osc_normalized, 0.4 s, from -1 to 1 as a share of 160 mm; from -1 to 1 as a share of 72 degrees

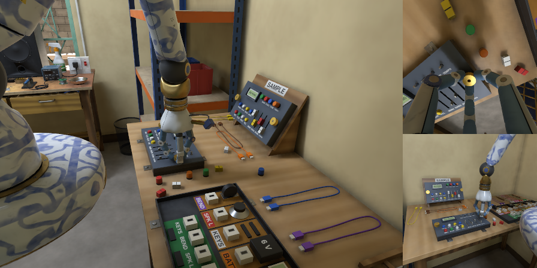R 418 160 46, 1 1 -100, -91 -41 -1, 18, tips 0 -18 146, 15 8 146, -15 8 146. Base. Camera 269 -465 426, 30 85 -43, 95 -32 1

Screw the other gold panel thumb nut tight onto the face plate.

[0.002, 0.001, -0.001, 0.000, 0.000, -0.028, 0.95, 0.000, 0.000, 0.000, 0.000, 0.000, 0.000, 0.000, 0.000, 0.000, 0.000, 0.000, 0.000]
